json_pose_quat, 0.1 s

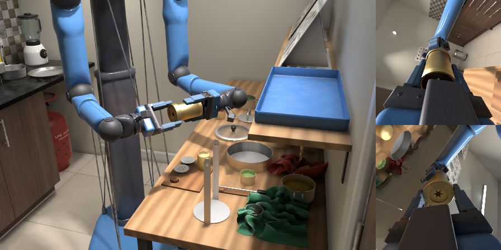R 390 6 275, -1 100 0, -75 -1 66, 70. L 390 64 276, 0 -100 0, -19 0 -98, 60. Base. Camera 1388 -537 740, -78 47 -41, 53 85 -2
{"right": {"position": [0.390, 0.006, 0.275], "rotation": [0.288, -0.294, 0.643, 0.646], "gripper": 0.070}, "left": {"position": [0.390, 0.064, 0.276], "rotation": [0.068, 0.065, -0.704, 0.703], "gripper": 0.060}, "base": [0.000, 0.000, 0.000]}

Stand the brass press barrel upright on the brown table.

{"right": {"position": [0.390, 0.006, 0.276], "rotation": [0.285, -0.289, 0.644, 0.649], "gripper": 0.089}, "left": {"position": [0.390, 0.064, 0.278], "rotation": [0.061, 0.059, -0.704, 0.705], "gripper": 0.049}}
